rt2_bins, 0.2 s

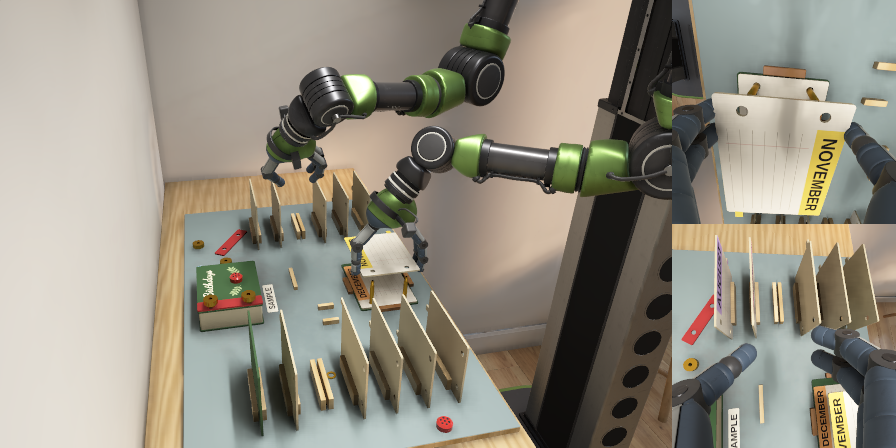R 561 -166 1024, -16 -57 -81, -98 0 20, 47, tips 0 -33 146, 12 31 146, -12 31 147. L 422 15 911, 1 -1 -100, 100 0 1, 104, tips 0 60 146, 12 -61 147, -12 -61 147. Base. Camera 726 867 1484, -21 -85 -48, -97 23 1

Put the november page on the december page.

0 128 128 128 128 128 128 73 128 115 128 128 141 128 128 141 128 127 128 120 128 128 128 75 128 128 128 128 128 128 128 128 128 128 128 128
